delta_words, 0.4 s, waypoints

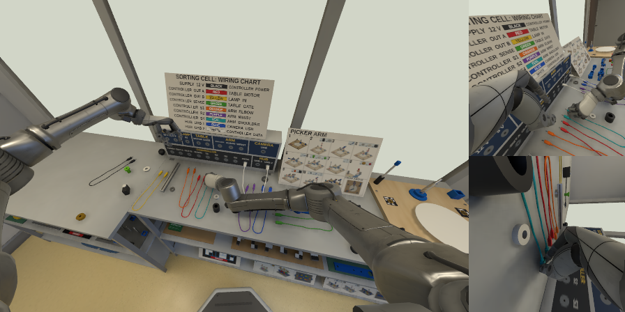R -97 687 528, 14 65 75, -98 -1 20, 0, tips 17 40 134, 17 61 137, 7 48 72, -11 44 64. L -264 435 542, 36 90 -24, -77 14 -63, 17, tips 15 -28 134, 16 -74 135, 7 -47 80, -11 -43 71. Base. Camera 1500, 0 70 72, 100 0 0

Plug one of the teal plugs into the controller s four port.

R left 2 up 41 near 3 cw 1 tipright 1t502522492i505473489m500500495r500501497 L away 1 close 1t500500500i500500500m500500500 B500500500
